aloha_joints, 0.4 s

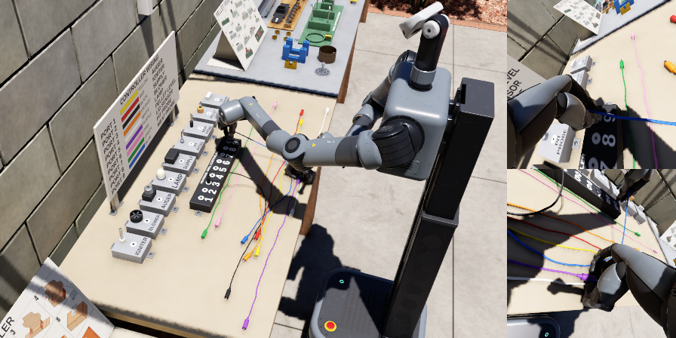R joints 17 32 -72 120 -4 -101 99, 370 -49 2, -13 1 -99, 91 -40 -12, 10, tips 18 27 108, 26 65 109, 6 44 74, -13 40 66. L joints 62 4 -53 47 63 -48 -14, 672 -129 69, 0 -5 -100, -53 84 -4, 1, tips 17 -35 124, 24 -51 125, 6 -54 125, -14 -43 56. Torso joints 742. Base. Camera 111 1420 1361, 21 -72 -66, -95 -31 3
[1.085, 0.075, -0.919, 0.826, 1.097, -0.831, -0.250, 0.01, 0.017, -0.035, 0.124, 0.024, -0.051, 0.125, 0.006, -0.054, 0.125, -0.014, -0.043, 0.056, 0.295, 0.561, -1.260, 2.089, -0.071, -1.757, 1.726, 0.11, 0.018, 0.027, 0.108, 0.026, 0.065, 0.109, 0.006, 0.044, 0.074, -0.013, 0.040, 0.066, 0.742, 0.000, 0.000, 0.000]

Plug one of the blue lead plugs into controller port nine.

[1.094, 0.033, -0.917, 0.723, 1.134, -0.798, -0.319, 0.00, 0.020, -0.063, 0.112, 0.023, -0.038, 0.119, 0.006, -0.039, 0.117, -0.013, -0.042, 0.057, 0.297, 0.560, -1.256, 2.079, -0.058, -1.752, 1.720, 0.11, 0.018, 0.027, 0.108, 0.026, 0.066, 0.110, 0.006, 0.044, 0.074, -0.013, 0.041, 0.066, 0.741, 0.000, 0.000, 0.000]
